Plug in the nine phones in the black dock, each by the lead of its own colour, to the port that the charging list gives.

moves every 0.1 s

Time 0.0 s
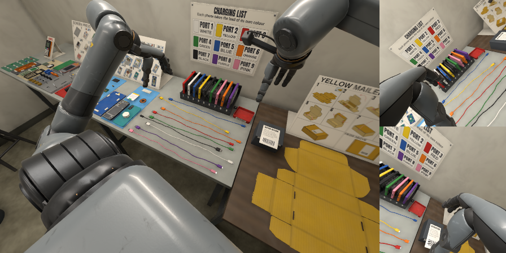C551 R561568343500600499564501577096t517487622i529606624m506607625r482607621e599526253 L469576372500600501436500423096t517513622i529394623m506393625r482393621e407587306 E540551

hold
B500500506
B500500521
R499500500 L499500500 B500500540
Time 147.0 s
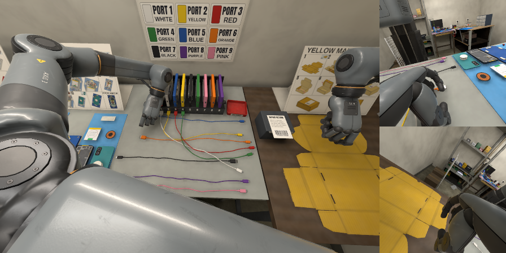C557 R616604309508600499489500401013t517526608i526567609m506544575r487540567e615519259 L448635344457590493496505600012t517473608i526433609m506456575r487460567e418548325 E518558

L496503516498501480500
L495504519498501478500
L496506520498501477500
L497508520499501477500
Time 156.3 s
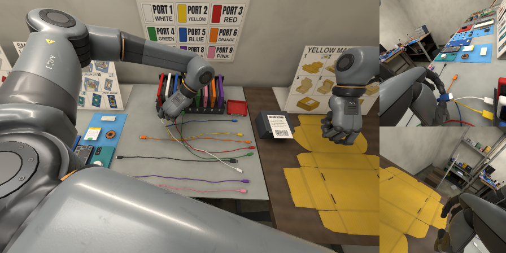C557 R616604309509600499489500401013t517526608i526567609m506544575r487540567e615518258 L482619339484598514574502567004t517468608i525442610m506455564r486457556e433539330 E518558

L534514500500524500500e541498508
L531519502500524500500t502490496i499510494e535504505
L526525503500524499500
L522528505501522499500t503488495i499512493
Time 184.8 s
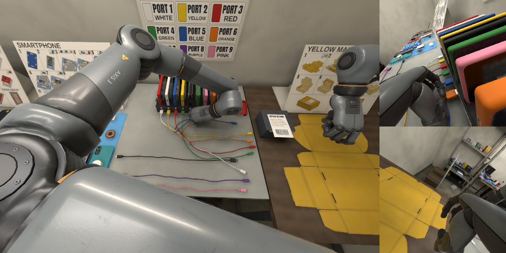C557 R616603309508600500489500401013t517526608i526567609m506544575r487540567e615518259 L510642353495595529600502508000t517462608i524450609m506456566r487459559e469547332 E518558

L500500512m500499498r500499498
L500500510
Lr500499499
hold
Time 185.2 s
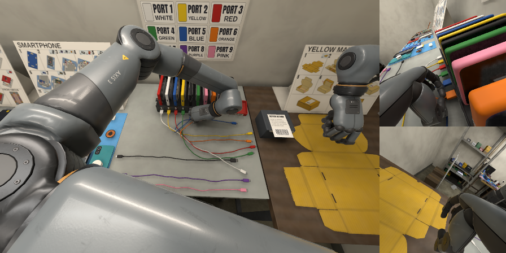C557 R616603309509600500489501401013t517526608i526567609m506544575r487540567e615518259 L510642355495595529600502508000t516461607i524450609m506455564r486457556e469547332 E518558

hold
L500500504t502494497i500506496m500500501r500500501
L499500500t501501499i500498499m500501505r500501505
L499500499t501508500i501489500m500501508
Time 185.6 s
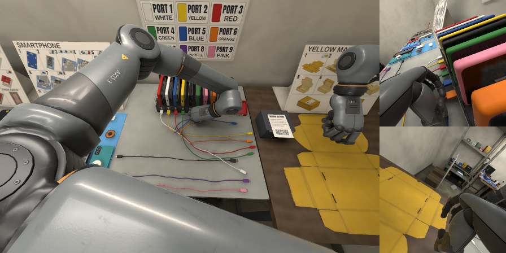C557 R616603309508600499489500401013t517526608i526567609m506544575r487540567e615518259 L510642353496595530600502508000t516462607i524449608m506455565r487458558e469547331 E518558

Lt501501501i500495501m500499507r500503507
L500497498t501506501i501492501m500500506r500502507
L500493494t501507500i501492500r500501505
L500488489500502500500t500507500m500501503
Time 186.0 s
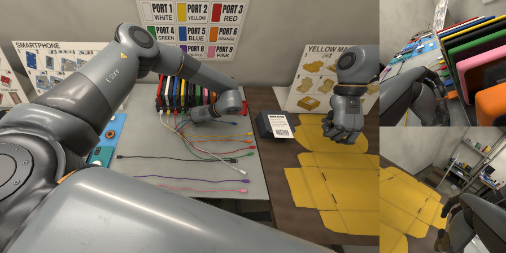C557 R616603309508600499489500401013t517526608i526567609m506544575r487540567e615518258 L510641352496595530600502508002t517467608i525441609m506456573r487460566e468546331 E518558

L501484483499504500500
L502483478499509501500
L503485475499515501500
L505487474499520501500
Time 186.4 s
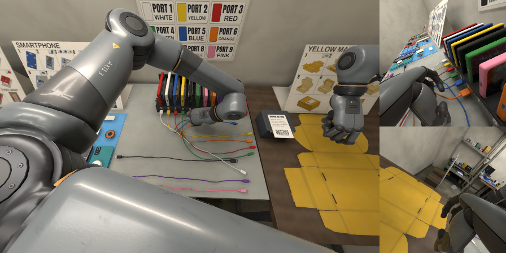C557 R616603309508600499489500401013t517526608i526567609m506544575r487540567e615518258 L510634345498596530600502497010t517472607i526435609m506456575r487460567e467540331 E518558

L508489474499522501500
L511491474499522502500
L514494475499522502500
L517496476498523501500
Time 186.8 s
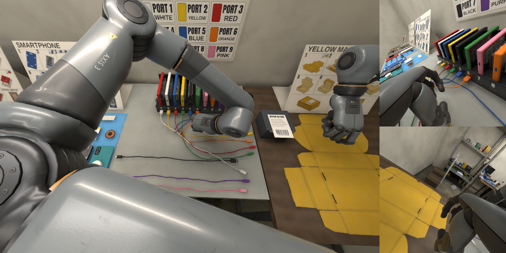C557 R616603309508600499489500401013t517526608i526567609m506544575r487540567e615518258 L516629332507596527592504461010t517472607i526435609m506456575r487460567e470534330 E518558

L518497476498523501500
L518498477499522501500
L519499477499522501500
L520500477499522501500
